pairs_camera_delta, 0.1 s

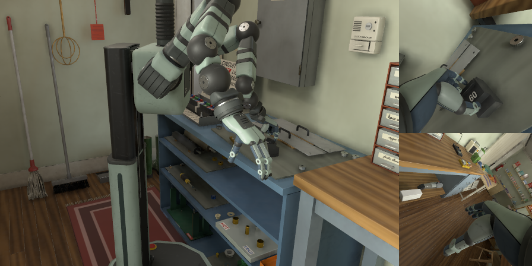R 108 71 756, -1 94 33, 70 25 -67, 81, tips 13 -10 103, 18 89 104, 3 90 105, -11 90 102. L 279 30 1394, -1 94 34, -90 14 -41, 31, tips 12 -9 104, 13 -69 105, 6 -37 62, -8 -34 55. Base. Camera 566, 1 -94 -33

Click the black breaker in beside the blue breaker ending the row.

R: position x=+0 y=+0 z=+0 | L: position x=+0 y=+11 z=+4 rotation rx=-0.1 ry=+0.0 rz=-0.1 grip=-6 thumb thumb_x=+0 thumb_y=-2 thumb_z=+1 index index_x=+0 index_y=+5 index_z=+0 middle middle_x=+0 middle_y=+0 middle_z=+0 ring ring_x=+0 ring_y=+0 ring_z=+0 | base forward=+0 left=+0 turn_left=+0.0
